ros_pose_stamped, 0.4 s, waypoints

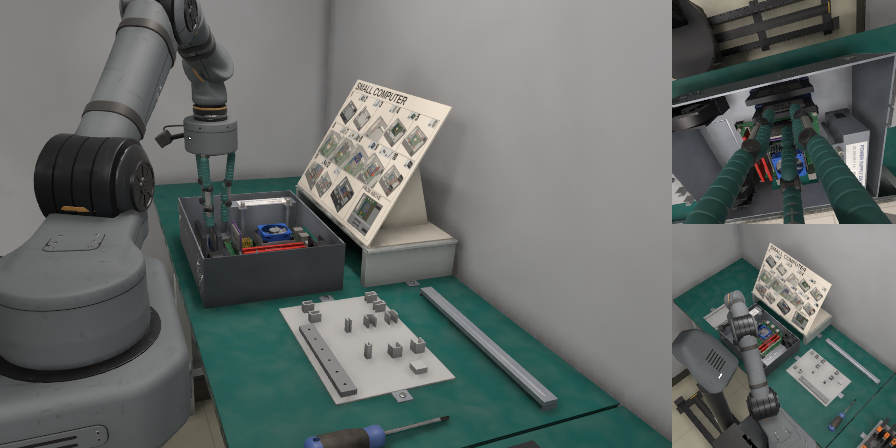R 289 550 98, 1 2 -100, -49 87 1, 26. Base. Camera 103 -518 491, 37 86 -35, 93 -37 5
pose: {position: {x: 0.2891, y: 0.5501, z: 0.0980}, orientation: {x: -0.254, y: 0.967, z: 0.006, w: 0.008}}
gripper: {position: 0.0265}
base: {forward: 0.0000, left: 0.0000, turn_left: 0.000}

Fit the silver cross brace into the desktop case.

pose: {position: {x: 0.3858, y: 0.4273, z: 0.1219}, orientation: {x: -0.250, y: 0.968, z: 0.005, w: 0.006}}
